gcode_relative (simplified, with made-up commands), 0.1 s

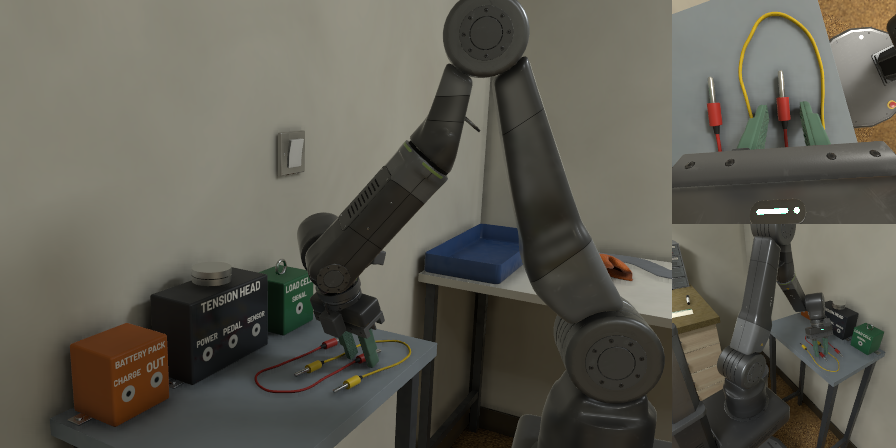R 423 -62 15, -16 -38 -91, -93 38 0, 36. Camera 101 874 451, 36 -91 -21, -93 -37 2

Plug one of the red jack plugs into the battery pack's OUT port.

G91 G1 X0.0 Y0.0 Z0.0 A0.0 B0.0 C0.0 S0.0
